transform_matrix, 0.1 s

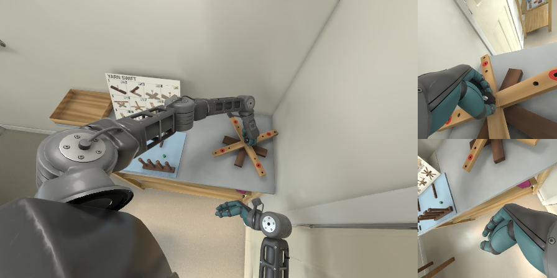R 251 79 172, -87 36 -33, 46 37 -80, 10, tips 15 34 125, 21 59 125, 4 59 125, -12 60 122. L 576 316 87, 0 1 -100, -2 100 1, 24, tips 17 -29 123, 24 -67 125, 6 -69 124, -10 -43 56. Base. Head 61 62. Camera 191 56 879, 23 41 -88, 87 -49 0
right matrix: 0.164 0.462 -0.872 0.251 0.855 0.374 0.359 0.079 0.492 -0.804 -0.333 0.172; gripper: 0.010; thumb: 0.015 0.034 0.125; index: 0.021 0.059 0.125; middle: 0.004 0.059 0.125; ring: -0.012 0.060 0.122
left matrix: -1.000 -0.018 -0.001 0.576 -0.018 1.000 0.010 0.316 0.001 0.010 -1.000 0.087; gripper: 0.024; thumb: 0.017 -0.029 0.123; index: 0.024 -0.067 0.125; middle: 0.006 -0.069 0.124; ring: -0.010 -0.043 0.056
base: 0.000 0.000 0.000
head: 1.057 1.081

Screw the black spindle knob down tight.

right matrix: 0.164 0.462 -0.872 0.252 0.855 0.374 0.359 0.079 0.492 -0.804 -0.334 0.172; thumb: 0.015 0.034 0.124; index: 0.021 0.060 0.125; ring: -0.013 0.060 0.122
left matrix: -1.000 -0.020 -0.005 0.578 -0.020 1.000 0.013 0.315 0.004 0.013 -1.000 0.087; gripper: 0.009; thumb: 0.014 -0.052 0.115; index: 0.023 -0.056 0.122; middle: 0.006 -0.058 0.121; ring: -0.010 -0.043 0.055
head: 1.056 1.081
